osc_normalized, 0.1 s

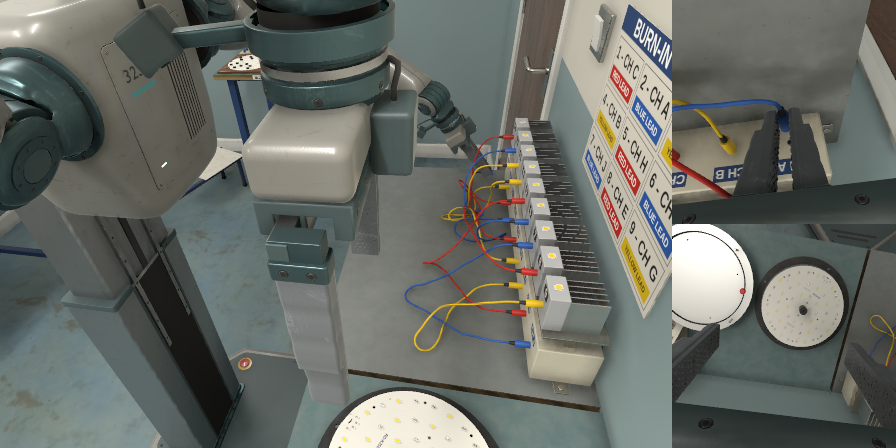R 463 -330 474, 0 0 -100, 0 100 0, 128. L 650 554 48, 60 -1 -80, 1 100 0, 11. Base. Camera 522 -538 720, -22 75 -62, 97 21 -9

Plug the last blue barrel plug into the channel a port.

[0.000, 0.000, 0.000, 0.000, 0.000, 0.000, -1.00, 0.018, -0.002, -0.003, 0.000, 0.000, 0.000, 1.00, 0.000, 0.000, 0.000]
